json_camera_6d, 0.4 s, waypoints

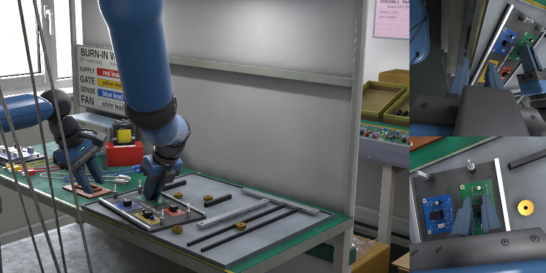R -140 147 1646, -30 74 61, 81 -14 57, 17. L -269 114 1493, 30 82 48, 59 -56 58, 29. Base. Camera 572, 0 -97 -24
{"right": {"position": [-0.140, 0.147, 1.646], "rotation": [-0.502, -0.663, 0.555, 0.810, -0.137, 0.570], "gripper": 0.017}, "left": {"position": [-0.269, 0.114, 1.493], "rotation": [-0.747, -0.114, 0.655, 0.594, -0.556, 0.581], "gripper": 0.029}, "base": [0.000, 0.000, 0.000]}

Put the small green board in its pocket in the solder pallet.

{"right": {"position": [-0.140, 0.150, 1.647], "rotation": [-0.501, -0.663, 0.556, 0.811, -0.137, 0.569], "gripper": 0.031}, "left": {"position": [-0.269, 0.113, 1.493], "rotation": [-0.747, -0.113, 0.655, 0.594, -0.556, 0.582], "gripper": 0.029}, "base": [0.000, 0.000, 0.000]}
